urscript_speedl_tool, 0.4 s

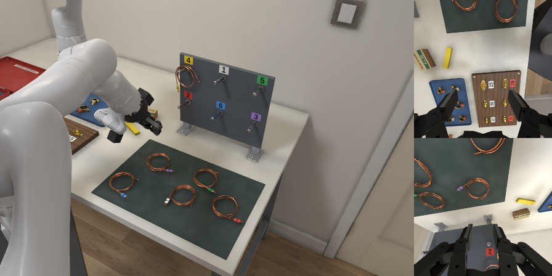R -134 531 712, 26 84 48, -80 -9 59, 37. L -337 500 805, 0 100 -1, -53 -1 -85, 85. Camera 687, 3 62 78, 100 -5 0

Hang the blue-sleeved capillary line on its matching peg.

speedl(in_tool([0.231, 0.025, 0.041, 0.15, 0.66, -0.05]), a=5) # right
rq_move(1) # right
speedl(in_tool([0.000, 0.000, 0.000, 0.00, 0.00, 0.00]), a=5) # left
rq_move(1) # left
